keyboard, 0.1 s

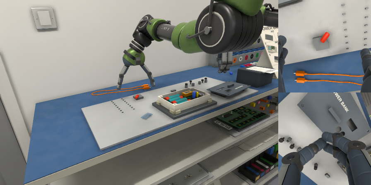R 360 203 749, 0 100 0, -3 0 -100, 0, tips 0 -6 145, 12 4 146, -12 3 146. L -30 229 692, 0 100 0, -99 0 -15, 126, tips 0 75 146, 12 -73 147, -12 -74 147. Base. Camera 308, -3 36 93, 100 7 0

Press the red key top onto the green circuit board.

L> x7 thumb 0 -8 0 index 0 8 0 middle 0 8 0
